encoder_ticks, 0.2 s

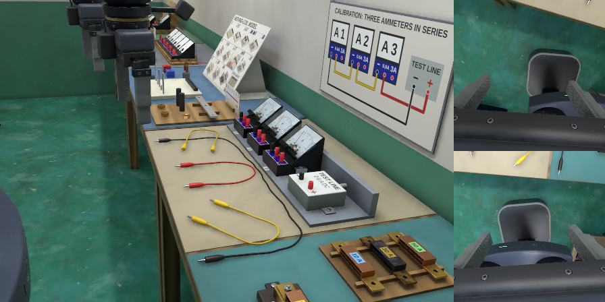R joints -11 16 31 93 -23 87 46, 371 -72 266, 0 0 -100, 0 -100 0, 110. L joints -7 0 4 97 -20 87 12, 368 251 272, 0 0 -100, 0 -100 0, 110. Torso joints 444. Base. Camera 211 -724 479, 41 82 -40, 90 -44 3
1924,2232,2400,3111,1785,3037,2571,110,1969,2053,2088,3149,1823,3036,2187,110,444,0,0,2048

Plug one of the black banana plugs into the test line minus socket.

1923,2236,2400,3108,1784,3038,2572,110,1970,2056,2087,3146,1824,3036,2185,110,444,12,6,2035
